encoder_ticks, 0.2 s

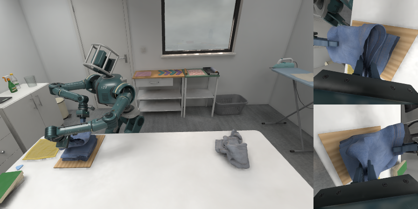R joints 96 15 -98 125 -123 70 -12, 363 76 144, 43 39 -82, 63 52 58, 10. L joints 83 35 -81 67 118 -103 -14, 484 177 141, -46 -37 -81, 62 52 -59, 14. Torso joints 293. Base. Camera 710 1121 803, -66 -59 -46, -65 76 -4
3145,2221,933,3470,649,2840,1911,10,2995,2452,1123,2815,3387,873,1891,14,293,0,0,2048

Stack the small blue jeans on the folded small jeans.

3147,2220,934,3472,657,2845,1913,8,2999,2456,1124,2814,3382,872,1887,10,293,1,-4,2043
